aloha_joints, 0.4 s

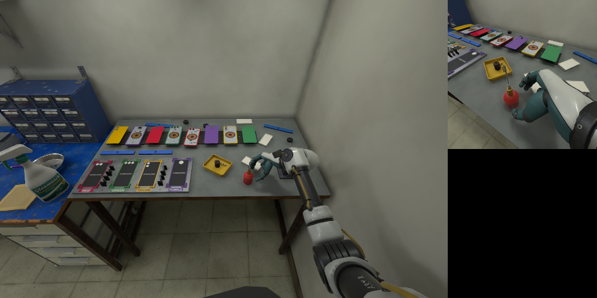R joints 23 22 81 54 -67 5, 566 -268 52, -1 57 -82, 100 1 0, 54, tips 15 12 124, 24 81 125, 6 81 125, -10 40 66, -21 39 60. Torso joints 375. Base. Head -13 42. Camera 84 -23 682, 71 -16 -69, -22 -98 0
[0.402, 0.390, 1.420, 0.934, -1.166, 0.090, 0.57, 0.015, 0.012, 0.124, 0.024, 0.081, 0.125, 0.006, 0.081, 0.125, -0.010, 0.040, 0.066, -0.021, 0.039, 0.060, 0.375, 0.000, 0.000, 0.000, -0.222, 0.733]

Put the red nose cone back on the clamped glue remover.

[0.381, 0.322, 1.415, 0.870, -1.125, 0.083, 0.46, 0.015, 0.018, 0.124, 0.024, 0.077, 0.125, 0.006, 0.077, 0.125, -0.010, 0.040, 0.066, -0.021, 0.039, 0.059, 0.375, 0.000, 0.000, 0.000, -0.221, 0.733]
